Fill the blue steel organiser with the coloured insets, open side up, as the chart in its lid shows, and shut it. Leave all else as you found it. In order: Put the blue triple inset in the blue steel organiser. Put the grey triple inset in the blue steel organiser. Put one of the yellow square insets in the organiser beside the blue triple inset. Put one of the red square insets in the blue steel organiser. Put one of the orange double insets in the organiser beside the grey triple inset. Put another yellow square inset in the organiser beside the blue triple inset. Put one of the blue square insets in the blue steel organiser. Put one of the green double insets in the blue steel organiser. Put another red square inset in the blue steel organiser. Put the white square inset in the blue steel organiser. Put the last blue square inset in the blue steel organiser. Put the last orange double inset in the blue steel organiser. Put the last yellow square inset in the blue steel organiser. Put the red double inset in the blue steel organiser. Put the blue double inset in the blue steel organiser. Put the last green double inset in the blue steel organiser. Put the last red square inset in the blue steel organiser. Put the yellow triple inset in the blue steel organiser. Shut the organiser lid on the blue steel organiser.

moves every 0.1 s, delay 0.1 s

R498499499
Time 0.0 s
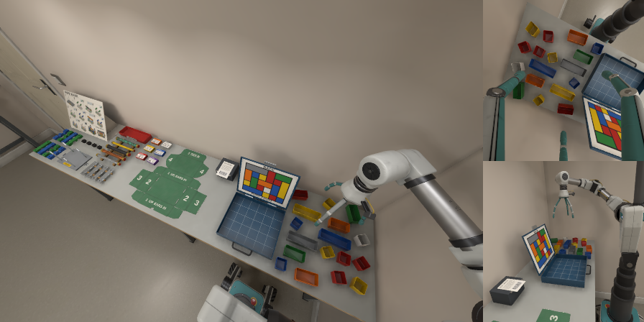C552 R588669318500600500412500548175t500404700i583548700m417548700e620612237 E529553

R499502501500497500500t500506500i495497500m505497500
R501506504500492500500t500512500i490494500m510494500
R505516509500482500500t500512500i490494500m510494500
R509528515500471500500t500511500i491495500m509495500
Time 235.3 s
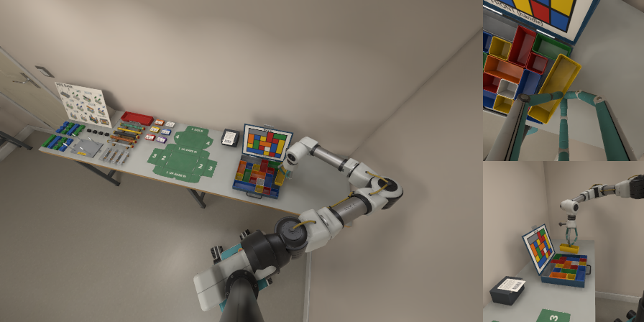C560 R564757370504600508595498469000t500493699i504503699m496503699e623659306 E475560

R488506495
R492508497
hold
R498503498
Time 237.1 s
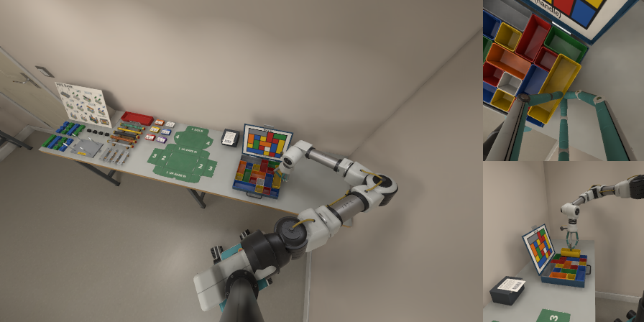C560 R561763370503600508597499475000t500493699i504503699m496503699e622660309 E475560

R499502498
R499502497
R499503498
R499504498
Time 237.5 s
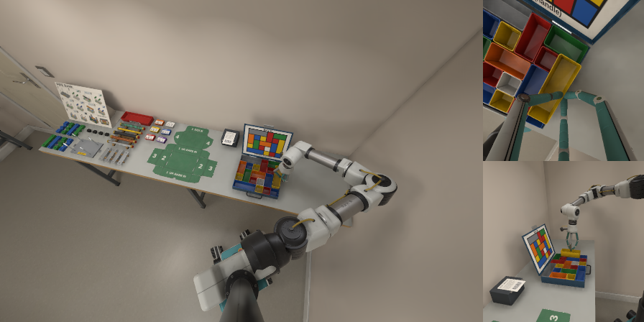C560 R561764370503600508597499475000t500493699i504503699m496503699e622660310 E475560

R500509500498500502500
R502513501497500504500
R502512501
R501507500498500502500
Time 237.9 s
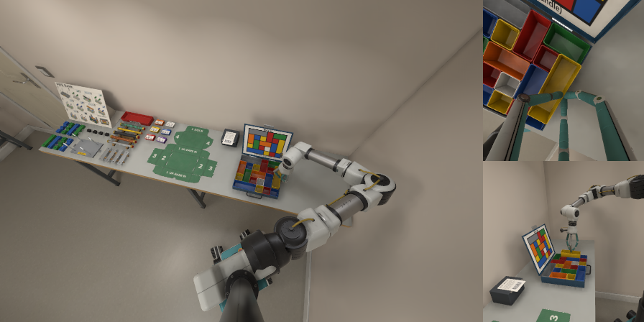C560 R561767370501600506597500475000t500493699i504503699m496503699e622660310 E475560

hold
hold
hold
hold
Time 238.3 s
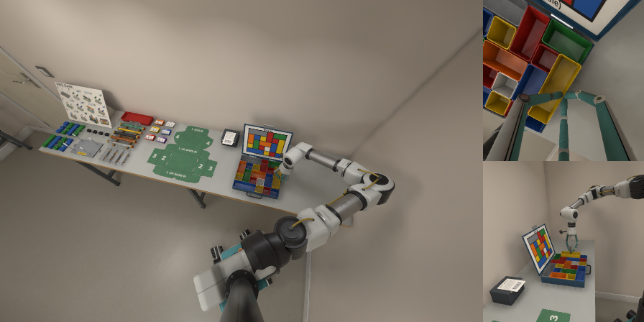C560 R561769370499600504597502475000t500493699i504503699m496503699e621661311 E475560

R500503499499500502500
R501507500497500503500
R501508501497500503500
R501507500
R501505499
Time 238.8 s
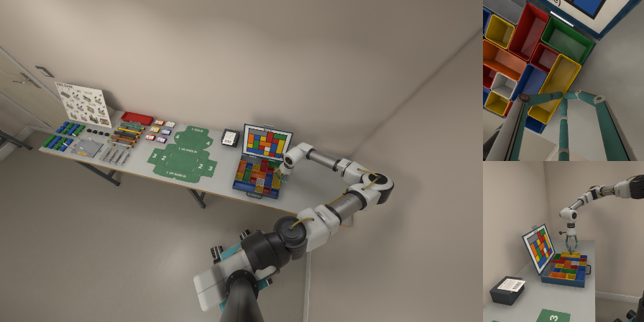C560 R562772370497600502597504475000t500493699i504503699m496503699e621661312 E475560

R500504499
hold
hold
hold
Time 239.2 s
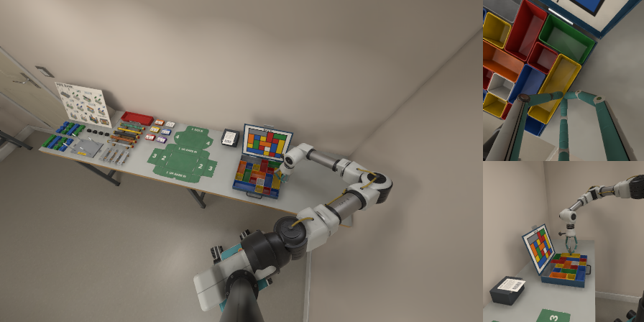C560 R562773370496600501597504475000t500493699i504503699m496503699e621662312 E475560

Rt500514495i485491493m514491493
Rt500505498i495497498m505497498
R500500498t500499500i501500500m499500500
Rt500499500i501500500m499500500
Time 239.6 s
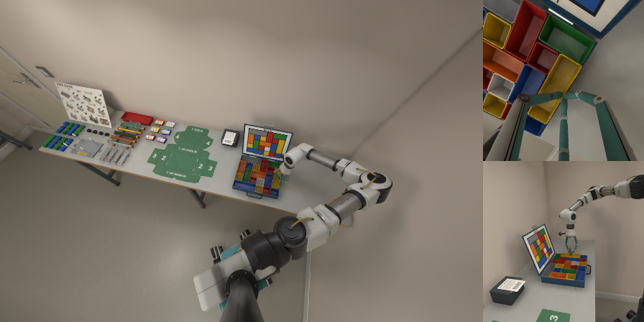C560 R562773371496600501597504475000t500492700i504504699m495504699e621662312 E475560

R500500498t500499500i502501500m498501500
Rt500499499
Rt500495499i506504500m494504500
Rt500489500i513507501m487507501
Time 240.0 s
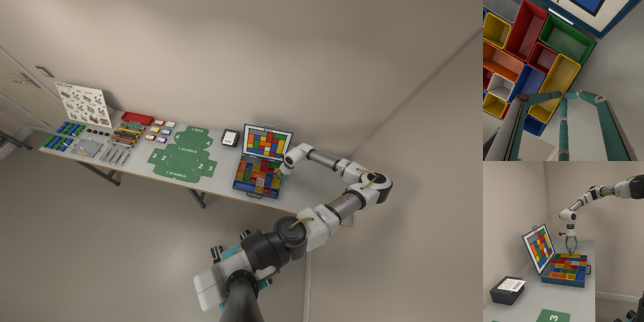C560 R562773371496600501597504475004t500489699i506504699m494504699e621662312 E475560

Rt500485500i520511501m480511501
Rt500484500i524513500m476513500
Rt500485500i517509500m483509500
Rt500488500
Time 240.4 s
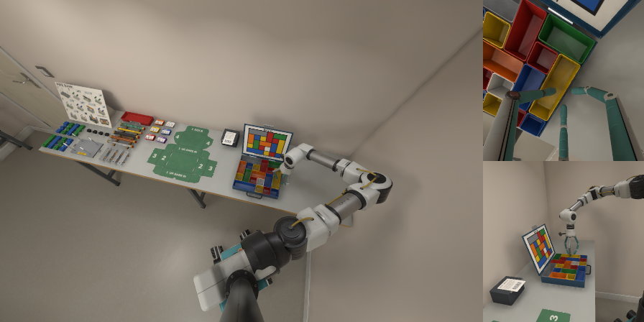C560 R562773370496600501597504475052t500470699i529517699m471517699e621662312 E475560

Ri502501500m498501500
hold
Rm501500500
hold
R500498498
hold
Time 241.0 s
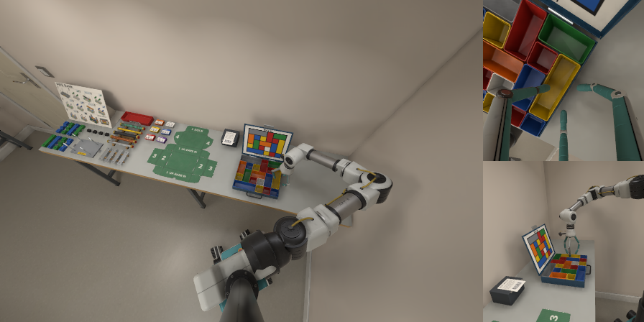C560 R562773370496600501597504475065t500461699i534519699m467520699e621662312 E475560

hold
R500493499
R500487499
R500475499
R499464499
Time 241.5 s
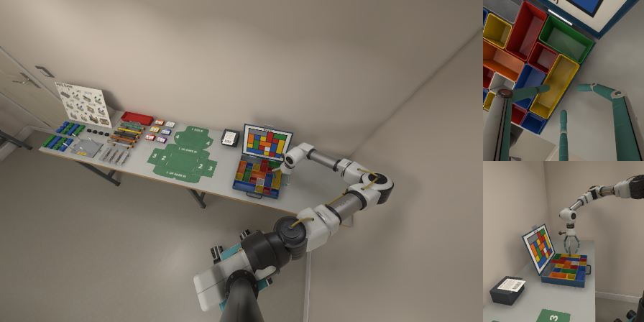C560 R562770370496600501597504475065t500461699i534519699m467520699e621661311 E475560

R496454504501500500500
R491448510502502500500
R483442522505507501500
R477438531509512501500
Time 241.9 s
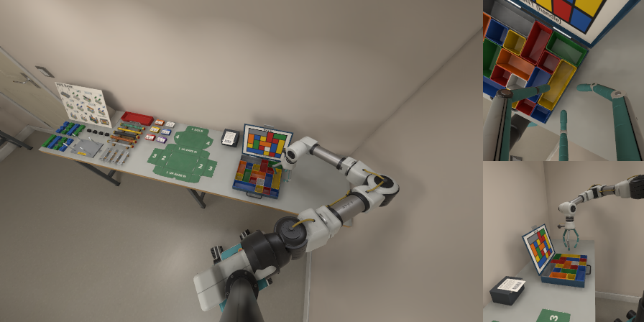C560 R560755374496600504596505473065t500461699i534519699m467520699e622659309 E475560

R471436540511515501500
R468436544513516500500
R466436546513516500500
R466435547513516500500
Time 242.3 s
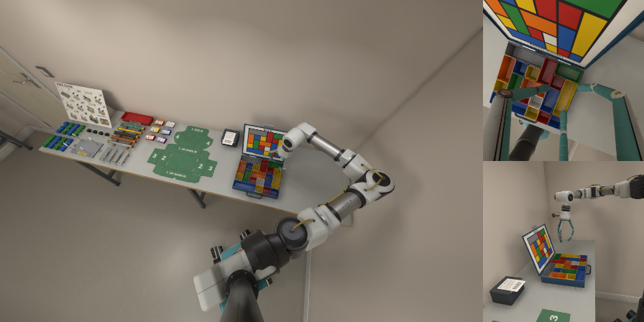C560 R551735388497598517590510458065t500461699i534519699m467520699e618660316 E475560

R466435547513516499500
R465435547513516498500
R465436548513517498500
R466438548513516498500
